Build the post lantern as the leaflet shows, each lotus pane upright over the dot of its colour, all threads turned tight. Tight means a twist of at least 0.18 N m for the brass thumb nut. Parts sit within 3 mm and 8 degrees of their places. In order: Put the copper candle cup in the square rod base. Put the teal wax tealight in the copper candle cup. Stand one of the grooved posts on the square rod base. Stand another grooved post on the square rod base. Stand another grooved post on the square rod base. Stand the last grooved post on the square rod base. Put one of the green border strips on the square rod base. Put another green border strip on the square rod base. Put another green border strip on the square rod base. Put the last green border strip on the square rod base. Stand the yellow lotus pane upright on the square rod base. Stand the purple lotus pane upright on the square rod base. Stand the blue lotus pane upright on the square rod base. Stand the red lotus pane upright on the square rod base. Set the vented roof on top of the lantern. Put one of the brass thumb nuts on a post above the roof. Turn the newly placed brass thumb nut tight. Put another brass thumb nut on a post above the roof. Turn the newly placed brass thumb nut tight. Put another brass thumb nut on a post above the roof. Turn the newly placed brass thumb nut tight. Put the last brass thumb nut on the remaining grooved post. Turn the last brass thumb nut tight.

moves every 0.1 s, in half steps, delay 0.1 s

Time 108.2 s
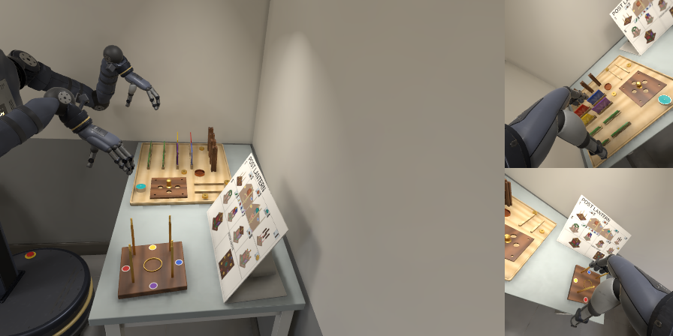C530 R408634462500600500600500504096t515488623i521606624m504606625r487607622l472604602e346606392 L397632584500600500400500496096t515512623i521394624m504394625r487393622l472396602e336645619

hold
R500494500 L500494500
R500480500e500482500 L500480500e500482500
R500464500e500464500 L500464500e498464501
R498452501e500454500 L498452501e500454500
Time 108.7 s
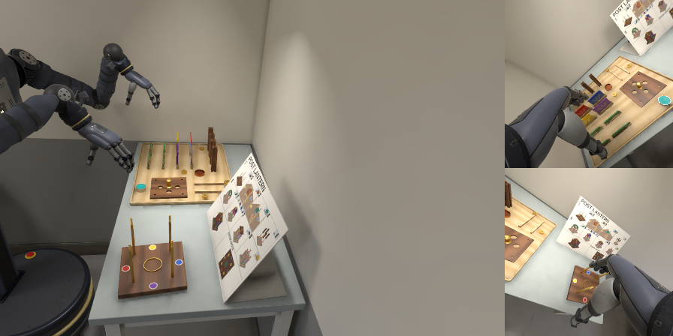C530 R409631462500600500600500504096t515488623i521606624m504606625r487607622l472604602e346604392 L397629584500600500400500496096t515512623i521394624m504394625r487393622l472396602e337643619

R498448501e502452501 L498448501e506452498
R500450500e502456501 L500450500e506454498
R500458500e500460500 L500458500e500458500
R500468500e498460499 L500466500e494462502
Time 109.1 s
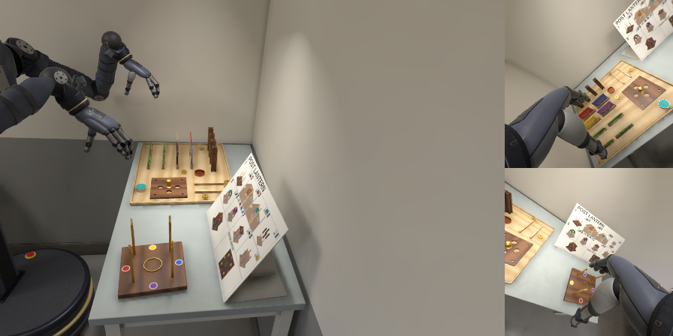C530 R408620462500600500600500504096t515488623i521606624m504606625r487607622l472604602e346594392 L397618584500600500400500496096t515512623i521394624m504394625r487393622l472396602e338633619

R500480500e498470499 L500480500e490474503
hold
hold
hold
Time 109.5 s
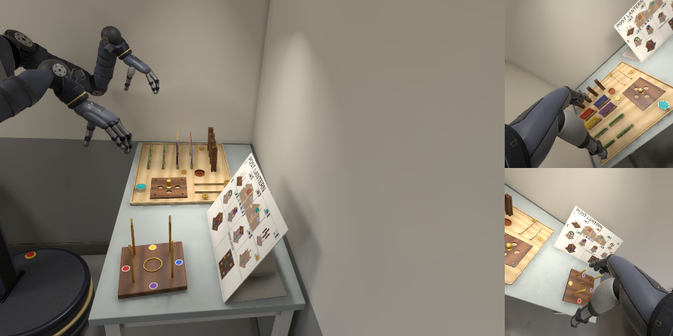C530 R408617462500600500600500504096t515488623i521606624m504606625r487607622l472604602e346588392 L397614584500600500400500496096t515512623i521394624m504394625r487393622l472396602e336627619

hold
hold
B500500497
B500500489
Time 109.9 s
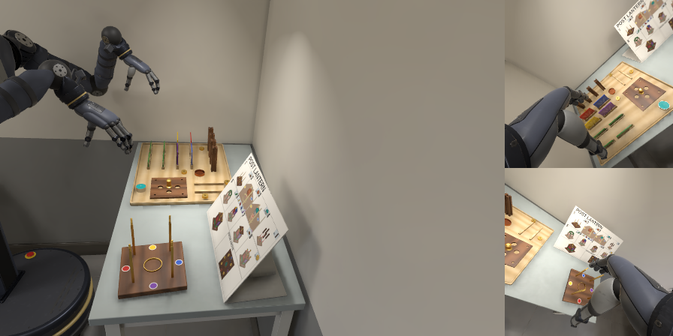C530 R408617462500600500600500504096t515488623i521606624m504606625r487607622l472604602e346588392 L397614584500600500400500496096t515512623i521394624m504394625r487393622l472396602e336627619

B500500477
R499500496 B500500464
L500498494 B500500453
B500500444
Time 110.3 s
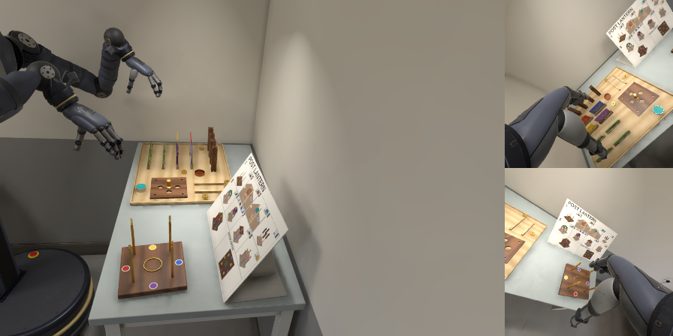C530 R405617454500600500600500498096t515488623i521606624m504606625r487607622l472604602e338588387 L401614576500600500400500502096t515512623i521394624m504394625r487393622l472396602e343627615

B500500436
R498500499 B500500430
B500500426
L499498498 B500500423
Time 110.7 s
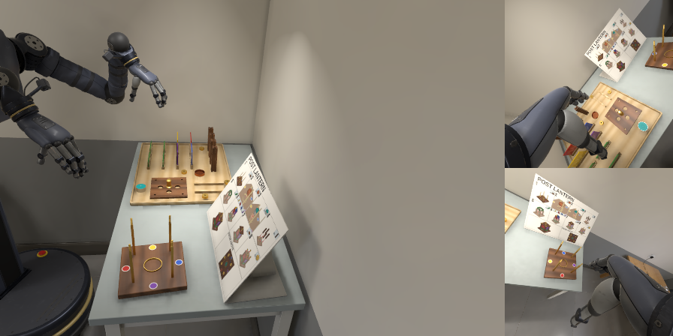C530 R392617430500600500598500479096t515488623i521606624m504606625r487607622l472604602e314588377 L411614550500600500402500521096t515512623i521394624m504394625r487393622l472396602e361627600

R499498498 B500500423
B500500424
B500500428
B500500433
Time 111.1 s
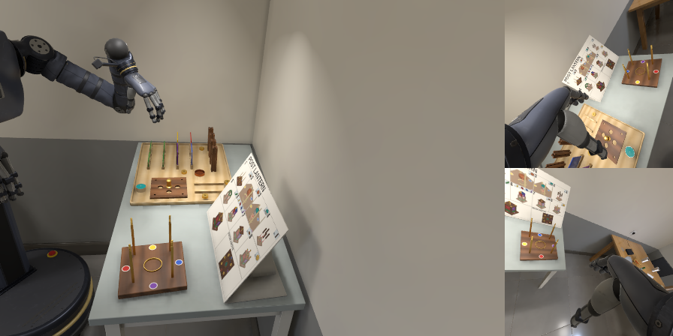C530 R367617402500600500589500455096t515488623i521606624m504606625r487607622l472604602e282588372 L417614513500600500411500545096t515512623i521394624m504394625r487393622l472396602e380627577

B500500441
L501500502 B500500450
R501500504 L501500504 B500500461
B500500472
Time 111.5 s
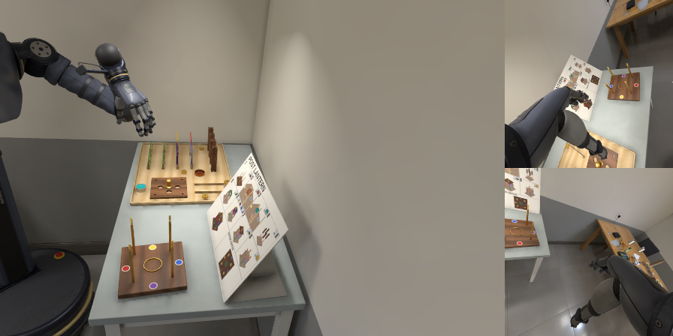C530 R347617387500600500580500440096t515488623i521606624m504606625r487607622l472604602e256588372 L415614489500600500420500560096t515512623i521394624m504394625r487393622l472396602e390627556

R503500503 B500500484
R505500503 L501500504 B502500494
B508500500
R502500499 L502502501 B519500501
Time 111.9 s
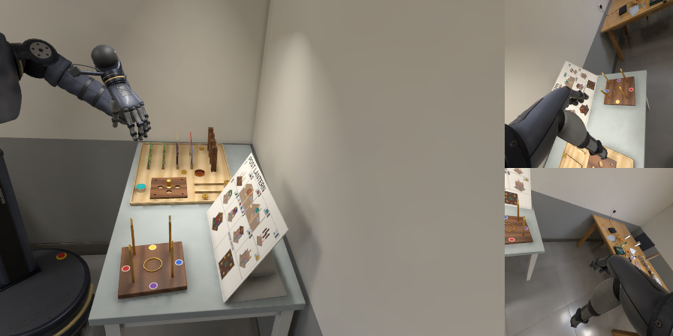C530 R342616385500600500577500437096t515488623i521606624m504606625r487607622l472604602e249588373 L414614483500600500422500563096t515512623i521394624m504394625r487393622l472396602e393627550

B531500501
B541500501
B549500501
B556500501
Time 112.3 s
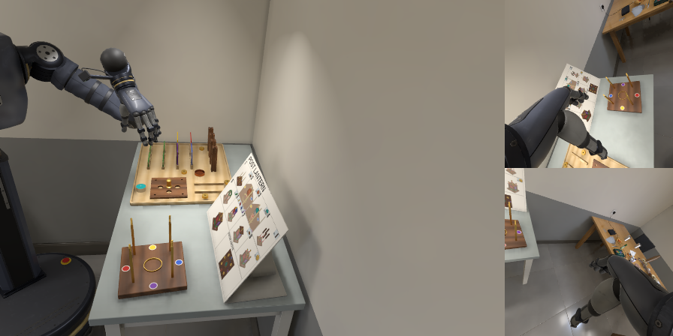C530 R354616376500600500578500437096t515488623i521606624m504606625r487607622l472604602e259588366 L426614475500600500422500563096t515512623i521394624m504394625r487393622l472396602e402627543

B562500500
B565500500
B566500500
B565500501
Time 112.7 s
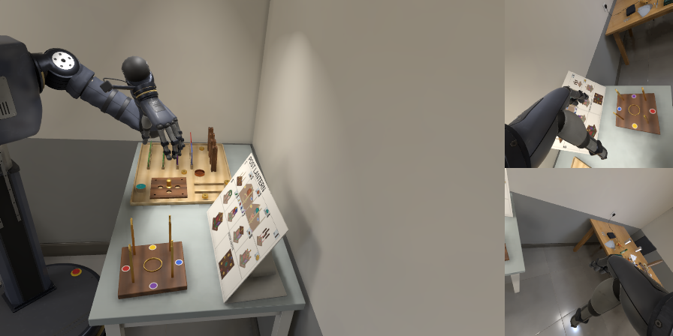C530 R375616359500600500578500437096t515488623i521606624m504606625r487607622l472604602e279588349 L447614458500600500422500563096t515512623i521394624m504394625r487393622l472396602e422627526

B562500501
B556500501
B549500500
B541500500
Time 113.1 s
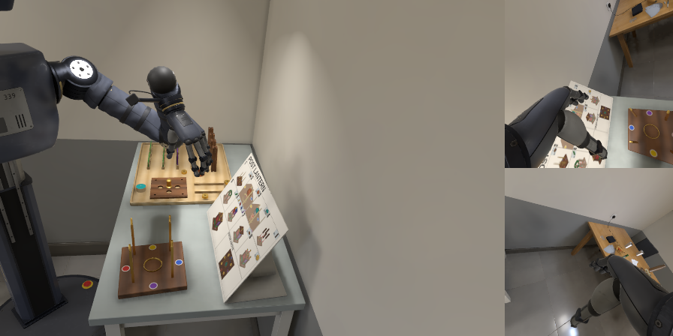C530 R396617342500600500578500437096t515488623i521606624m504606625r487607622l472604602e300588332 L468615441500600500422500563096t515512623i521394624m504394625r487393622l472396602e443627509

B531500500
B520500500
hold
B502500507
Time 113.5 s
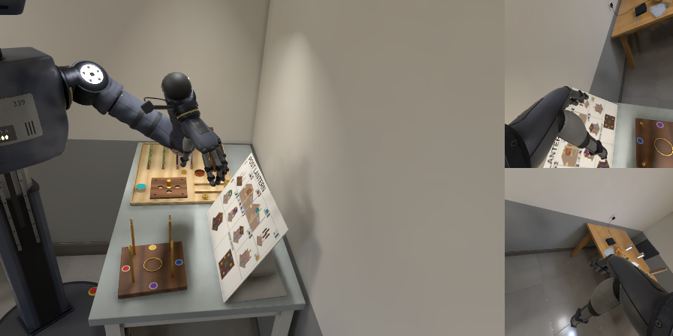C530 R406617334500600500578500437096t515488623i521606624m504606625r487607622l472604602e311588323 L477615433499600500422499563096t515512623i521394624m504394625r487393622l472396602e454627501

B500500519
R499498504 L499498504 B500500534
R507502502 B499500548
B500500559
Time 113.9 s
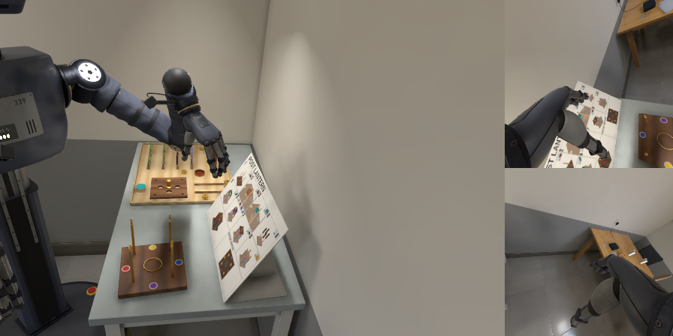C530 R411616339500600500581500441096t515488623i521606624m504606625r487607622l472604602e319588322 L477614441500600500419500559096t515512623i521394624m504394625r487393622l472396602e452627507

R503498503 L502500506 B500500566
B500500571
R499498502 B500500573
B500500571
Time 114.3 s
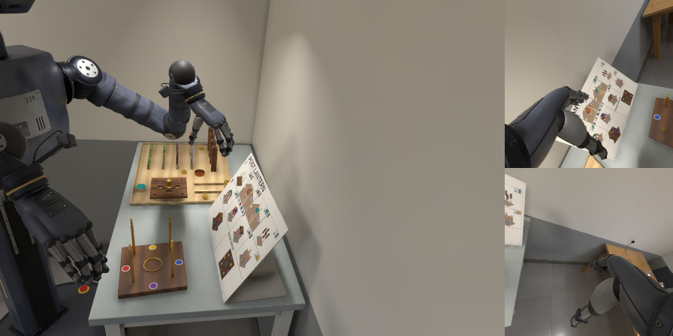C530 R437616359500600500592500461096t515488623i521606624m504606625r487607622l472604602e346588322 L478614474500600500408500539096t515512623i521394624m504394625r487393622l472396602e441627528

B500500566
B500500558
B500500547
R497500497 B500500534
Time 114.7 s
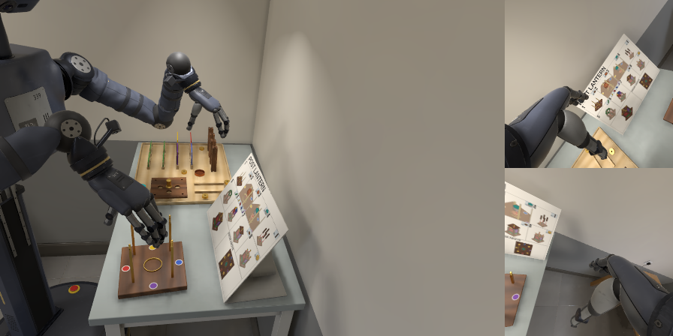C530 R454617380500600500598500479096t515488623i521606624m504606625r487607622l472604602e374588327 L473614501500600500402500521096t515512623i521394624m504394625r487393622l472396602e425627548

L499500496 B500500520
L500500494
R498500494
hold
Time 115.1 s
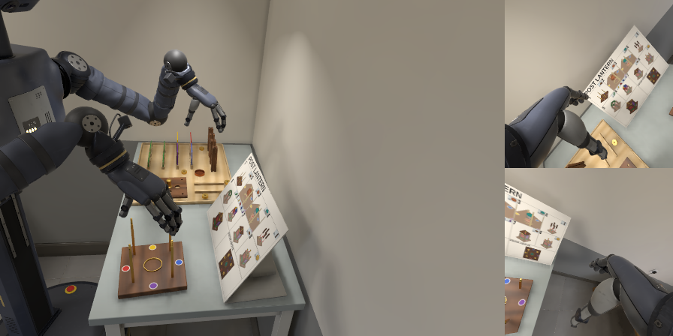C530 R458617386500600500599500484096t515488623i521606624m504606625r487607622l472604602e383588330 L471614508500600500401500516096t515512623i521394624m504394625r487393622l472396602e418627554

hold
hold
hold
hold
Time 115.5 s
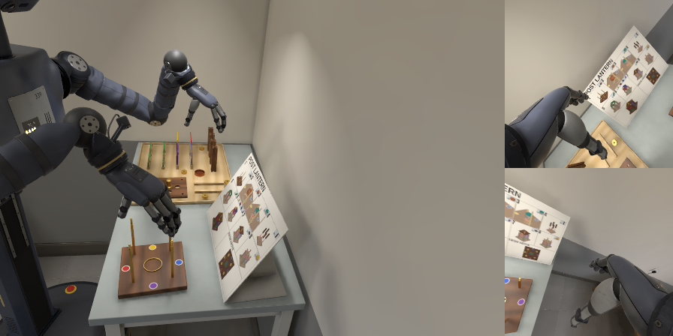C530 R458617385500600500599500484096t515488623i521606624m504606625r487607622l472604602e382588329 L471614507500600500401500516096t515512623i521394624m504394625r487393622l472396602e419627554

R500500500
hold
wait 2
Li501500500r500505501
Lm501500500r500528499l501515506
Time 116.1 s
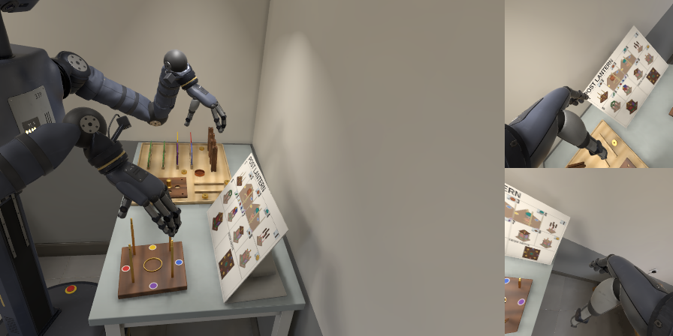C530 R458617385500600500599500484096t515488623i521606624m504606625r487607622l472604602e383588329 L471614507500600500401500516096t515512623i521394624m504394625r487393622l472396602e419627554

Li502500500m502500500r501560478l505546502
Lr502559452l507563478
Lr504534447l506547454
Lr502508466l504519457
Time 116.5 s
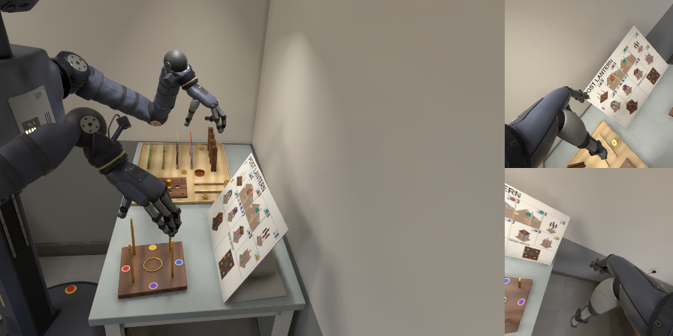C530 R458617385500600500599500484096t515488623i521606624m504606625r487607622l472604602e382588329 L471614507500600500401500516096t515512623i523395624m506394625r488452600l475442604e419627554

Ll500500479
Ll500499493
L498504507t500494501i501510501m500507500
L496514524500498500500t500488501i501515501m500512500e476496535
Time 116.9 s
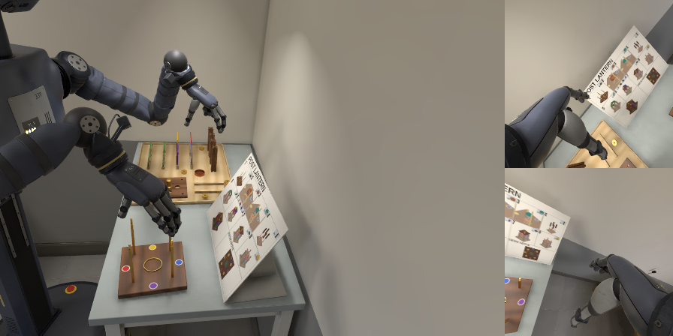C530 R458617385500600500599500484096t515488623i521606624m504606625r487607622l472604602e383588329 L471614507500600500401500516096t515512623i523395624m506394625r490460567l478461561e419627554

L494528547500496500500t500501500i500497500m500498500e450488571
L489544569500494500500t500506499i500492500e420476599
L485556585500494500500e399472605
L484560589500492500500i500497499e396482585
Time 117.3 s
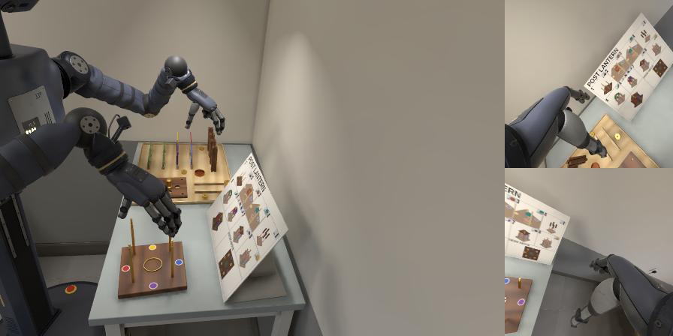C530 R458617385500600500599500484096t515488623i521606624m504606625r487607622l472604602e382588329 L469622519500600500401500513096t515511623i524396625m506395625r490460566l478461560e409625567

L485560585498492501500e401496557
L487560584500492500500e405506539
L487562586500490500500e411514523
L487564586500490500500e418524509
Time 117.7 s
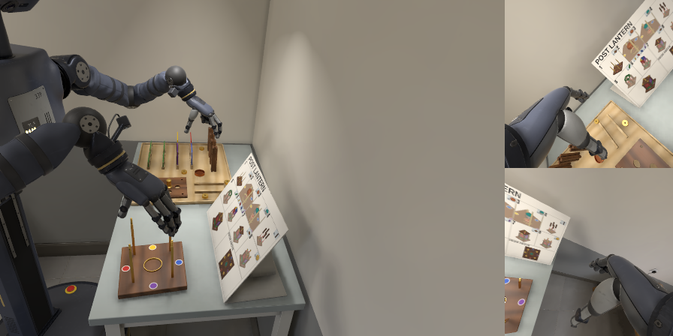C530 R458617385500600500599500484096t515488623i521606624m504606625r487607622l472604602e383588329 L466635537500600500400500507096t515512623i524394624m506393625r490460566l478461560e387623581

L487566586502490499500t500494501i500510501m500507500e425530499
L487568584502490499500t500489501i500515501m500512500
L487572578500490500500t500486501i500514501m500512500
L489578571502490499500t500487500i500511500m500512500
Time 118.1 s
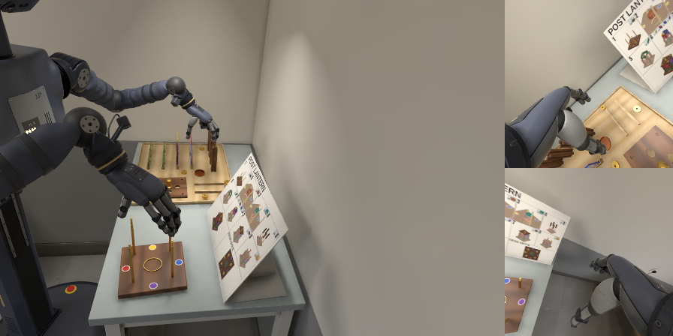C530 R458617385500600500599500484096t515488623i521606624m504606625r487607622l472604602e382588329 L463649556500600499400500500085t515504624i524406625m506402625r490460566l478461560e370629581

L489586563502490501500t500494500i500505500m500511500
L491592554501492502500t500494500i500504500m500505500
L493598543500492500500t500497500i500501500m501500500
L495602530502492499500t500489500i500504500m500502500r500500498l500500499
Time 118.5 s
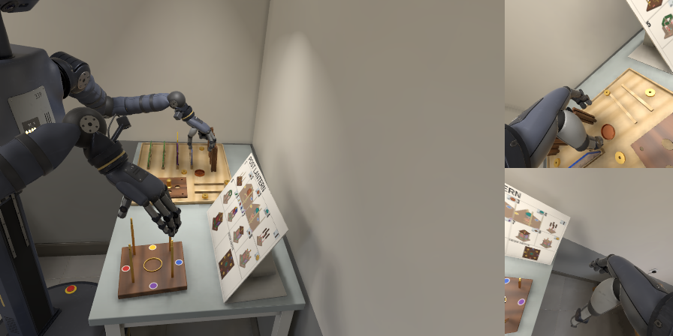C530 R458616385500600500599500484096t515488623i521606624m504606625r487607622l472604602e383588329 L461668569500600499400499493066t515494624i524414626m506413625r490460566l478461560e360635577

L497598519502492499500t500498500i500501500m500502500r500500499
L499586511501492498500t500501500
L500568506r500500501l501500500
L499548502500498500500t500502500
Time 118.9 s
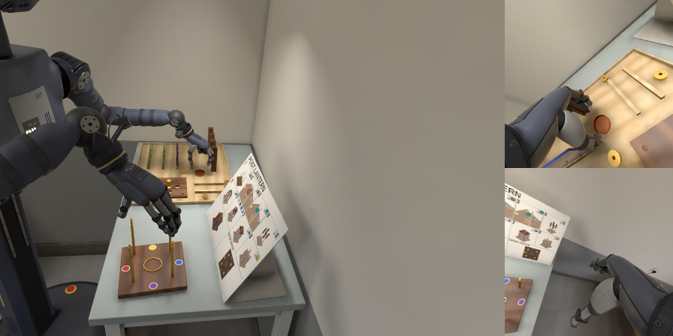C530 R458617385500600500599500484096t515488623i521606624m504606625r487607622l472604602e383588329 L461689573500600500401500487061t515491624i524415626m506414625r490460565l478461559e357641572

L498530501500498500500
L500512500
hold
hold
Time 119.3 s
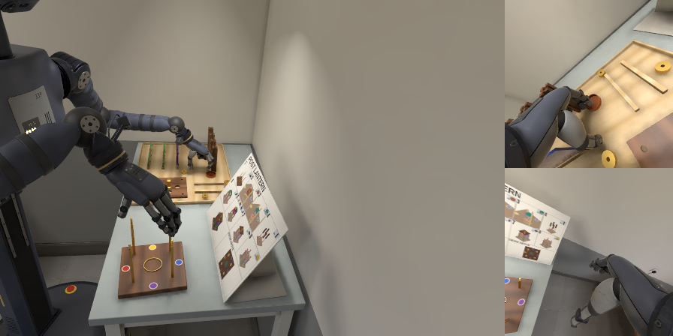C530 R458617385500600500599500484096t515488623i521606624m504606625r487607622l472604602e383588329 L461694573500600500401500486062t515492624i524415626m506414625r490460566l479461559e357644569

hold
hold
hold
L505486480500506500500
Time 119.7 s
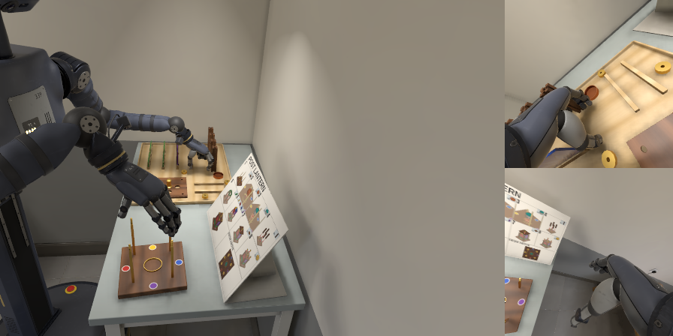C530 R458617385500600500599500484096t515488623i521606624m504606625r487607622l472604602e383588329 L461694573500600500401500486062t515492624i524415626m506414625r490460566l479461559e357644569

L514470457500514500500
L522454434500522500500
L526444419500528500500
L527440412500530500500
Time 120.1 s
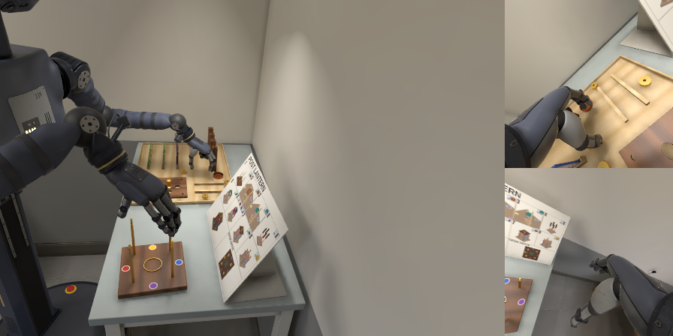C530 R458616385500600500599500484096t515488623i521606624m504606625r487607622l472604602e383588329 L464687563501600500400501499062t515492624i524415626m506414625r490460566l479461559e359643570

L529438412500530500500
L529438412498530501500
L528438410498530501500
L526438411498530501500
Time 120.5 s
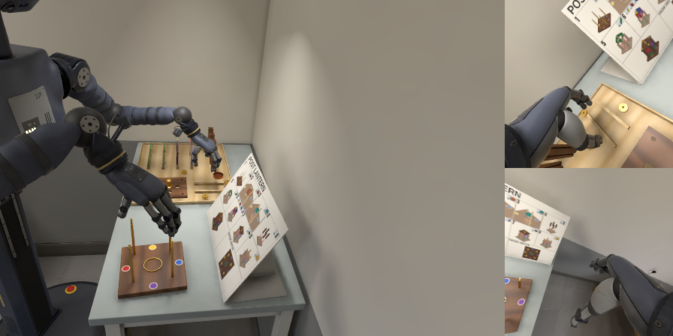C530 R458616385500600500599500484096t515488623i521606624m504606625r487607622l472604602e383588329 L470673543500600500402500521062t515492624i524415626m506414625r490460566l479461559e370640572

L527438412500530500500
L529438412500530500500
L529438412498530501500
L528438410498530501500
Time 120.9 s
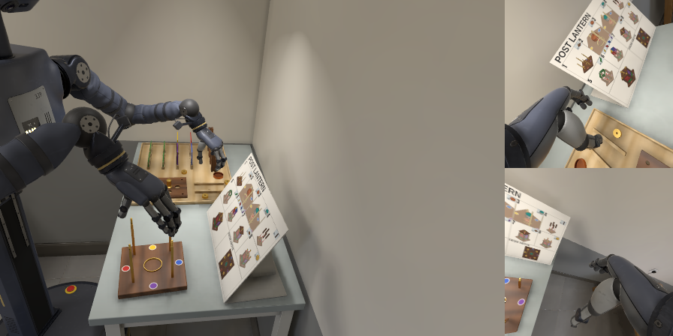C530 R458616385500600500599500484096t515488623i521606624m504606625r487607622l472604602e383588329 L477660524500600501410500543062t515492624i524415626m506414625r490460566l479461559e386638570

L528440410498530501500
L527438412498528501500e581492446
L525440415500528500500
L525446421500526500500
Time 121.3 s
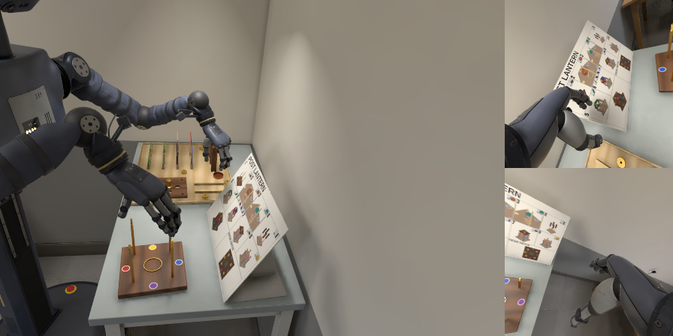C530 R458617385500600500599500484096t515488623i521606624m504606625r487607622l472604602e383588329 L483647505499600500421500561062t515492624i524415626m506414625r490460566l479461559e404636561

L520454435500522500500
L515466455498516499500
L509478471498510499500
L503490487
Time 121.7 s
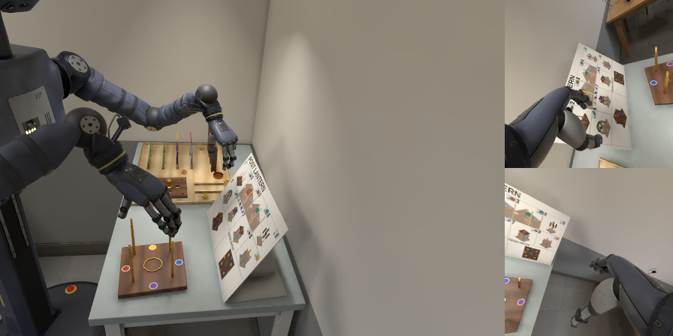C530 R458617385500600500599500484096t515488623i521606624m504606625r487607622l472604602e383588329 L487638492500600500431500573062t515492624i524415626m506414625r490460566l479461559e417632551

L501498498
hold
L500500500
R497498497 L498496501
R483492484500502500500 L490478503500494500500
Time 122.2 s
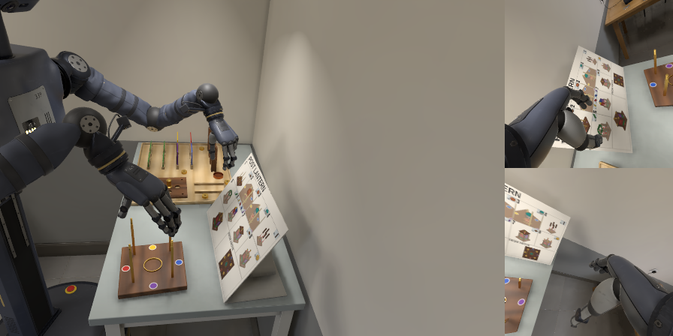C530 R458617385500600500599500484096t515488623i521606624m504606625r487607622l472604602e383588329 L487637491500600500432500573062t515492624i524415626m506414625r490460566l479461559e419631550

R468484465500506500500 L480452503500486500500
R449472445500510500500 L468426504500476500500
R435466432500512500500 L460408506500470500500
R429464425500512500500 L458400507500468500500e529452507
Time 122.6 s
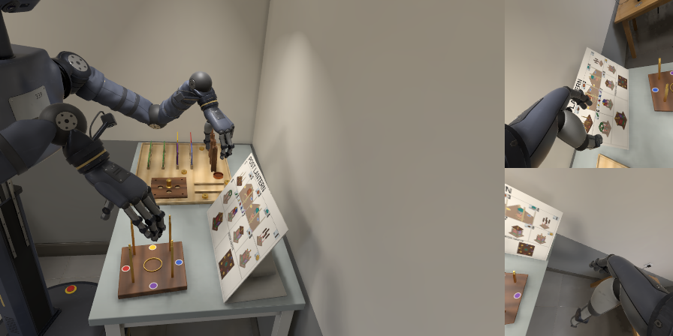C530 R450612377500600500598500478096t515488623i521606624m504606625r487607622l472604602e375587325 L482625492500600499423500564062t515492624i524415626m506414625r490460566l479461559e420628550

R431464425500512500500 L460400506500470500500e531428523
R433464424500512500500 L460400506502470499500e529406534
R433464426501512502500 L459400509501468502500e527394532
R431464427501512502500 L459400509499468502500e523392525
